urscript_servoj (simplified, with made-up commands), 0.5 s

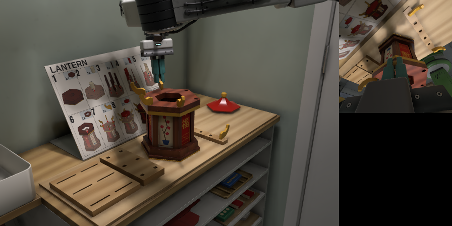R joints -40 78 91 77 -81 -98 -8, 834 -1 204, -18 10 -98, -51 -86 1, 7. Torso joints 523. Base. Camera 91 784 527, 62 -69 -38, -75 -66 -1
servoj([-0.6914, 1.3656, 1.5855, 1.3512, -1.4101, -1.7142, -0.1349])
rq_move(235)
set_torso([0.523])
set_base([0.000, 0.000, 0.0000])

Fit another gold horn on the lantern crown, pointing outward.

servoj([-0.6896, 1.3638, 1.5866, 1.3468, -1.4086, -1.7140, -0.1326])
rq_move(205)
set_base([0.000, 0.000, -0.0001])
